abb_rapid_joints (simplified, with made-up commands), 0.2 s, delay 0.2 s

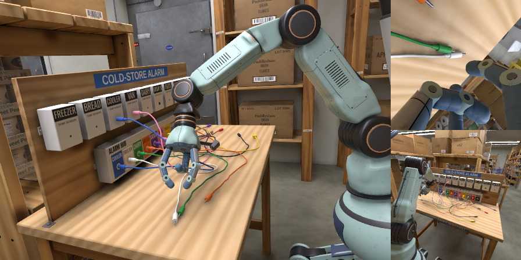R joints -22 15 96 37 54 -98, 440 318 74, -8 57 -82, -10 81 58, 33, tips 0 28 103, 19 12 146, -20 11 146. Torso joints 81. Base. Camera 166 853 371, 37 -89 -26, -93 -36 -8
MoveAbsJ [-21.7,15.3,95.7,37.2,54.3,-98.1], v10, fine, tool0;
g_MoveTo 33.1;
Set_thumb [0.0,28.3,102.7];
Set_index [19.3,11.6,146.5];
Set_middle [-19.9,11.2,146.3];
Set_torso [81.0];
Set_base [0.0,0.0,0.0];

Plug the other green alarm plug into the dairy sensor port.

MoveAbsJ [-21.6,16.2,94.9,37.0,55.4,-99.9], v20, fine, tool0;
g_MoveTo 32.7;
Set_thumb [0.0,28.3,102.6];
Set_index [19.3,11.1,146.0];
Set_middle [-19.9,10.9,146.3];
Set_base [0.2,0.0,0.0];
